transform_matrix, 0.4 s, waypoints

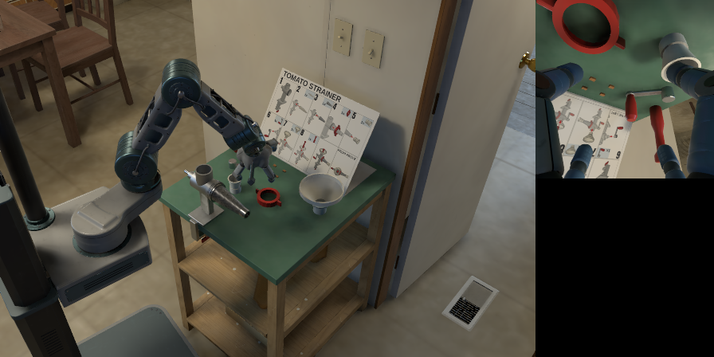R 609 48 895, 37 44 -82, -15 90 41, 129, tips 0 -73 158, 74 0 158, 0 74 157, -74 0 158. Base. Camera -181 -1088 2031, 45 61 -66, 81 -59 0
matrix: -0.916 -0.154 0.371 0.609 0.025 0.900 0.435 0.048 -0.401 0.408 -0.820 0.895; gripper: 0.129; thumb: 0.000 -0.073 0.158; index: 0.074 0.000 0.158; middle: 0.000 0.074 0.157; ring: -0.074 0.000 0.158
base: 0.000 0.000 0.000

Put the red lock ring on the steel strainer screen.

matrix: -0.838 -0.261 0.480 0.613 0.091 0.799 0.594 -0.016 -0.538 0.541 -0.646 0.899; thumb: 0.000 -0.074 0.158; index: 0.074 0.000 0.157
